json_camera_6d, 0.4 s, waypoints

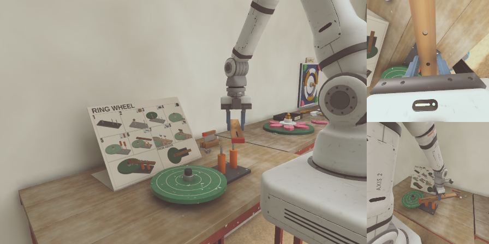R 200 20 893, 3 98 21, 99 0 -16, 40. Base. Camera 370, -3 -98 -20
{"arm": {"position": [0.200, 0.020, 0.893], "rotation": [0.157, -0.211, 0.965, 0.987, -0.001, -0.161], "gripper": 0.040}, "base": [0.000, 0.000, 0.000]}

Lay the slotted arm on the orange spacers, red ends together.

{"arm": {"position": [0.145, 0.045, 0.829], "rotation": [0.689, -0.163, 0.706, 0.724, 0.117, -0.680], "gripper": 0.000}, "base": [0.000, 0.000, 0.000]}
